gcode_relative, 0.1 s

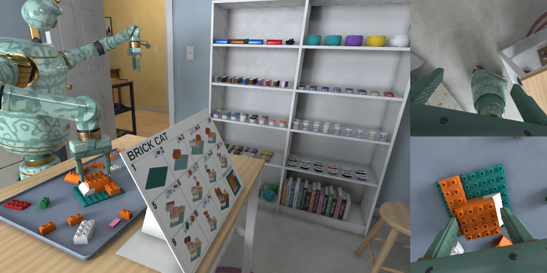R 375 -508 65, 0 -1 -100, -89 -46 0, 69. L 479 352 323, -1 0 -100, 23 -97 0, 110. Base. Camera 568 -1284 462, 20 92 -34, 98 -20 2

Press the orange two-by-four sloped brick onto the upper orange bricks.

T1 G91 G1 X-5.3 Y4.3 Z4.8 A0.4 B0.0 C-3.5 S69.5
